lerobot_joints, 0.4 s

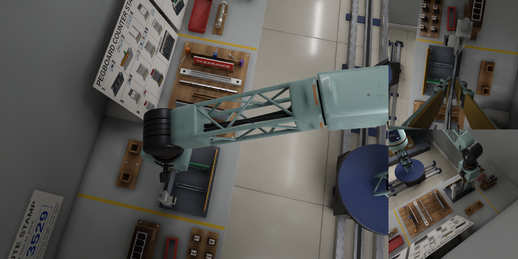R joints -14 71 46 0 63 -76, 1065 262 142, 0 0 -100, 100 0 0, 14. Torso joints 262. Camera 958 441 1096, 7 -31 -95, -98 -22 0
{"j1.pos": -14.2, "j2.pos": 70.8, "j3.pos": 46.0, "j4.pos": 0.1, "j5.pos": 63.3, "j6.pos": -76.1, "grip.pos": 8, "t1.pos": 262.4}

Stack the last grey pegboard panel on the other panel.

{"j1.pos": -13.8, "j2.pos": 67.1, "j3.pos": 48.0, "j4.pos": -0.1, "j5.pos": 65.3, "j6.pos": -71.9, "grip.pos": 10, "t1.pos": 262.5}
